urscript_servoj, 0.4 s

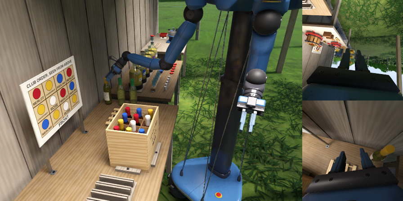R joints 67 21 77 31 -65 135, 412 -729 281, 64 -30 -71, -44 -90 -1, 44. L joints 26 -11 142 0 -79 0, 443 391 433, 71 34 -62, -43 90 -1, 20. Torso joints 812. Base. Camera 1138 699 922, -55 -69 -47, -77 63 -2
servoj([1.1677, 0.3671, 1.3467, 0.5394, -1.1347, 2.3508]) # right
rq_move(136) # right
servoj([0.4546, -0.1991, 2.4830, 0.0085, -1.3857, -0.0011]) # left
rq_move(201) # left
set_torso([0.812])
set_base([0.000, 0.000, 0.0000])

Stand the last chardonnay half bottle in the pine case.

servoj([1.2399, 0.5350, 1.0749, 0.5016, -0.9894, 2.3944]) # right
set_base([0.000, 0.000, 0.0001])
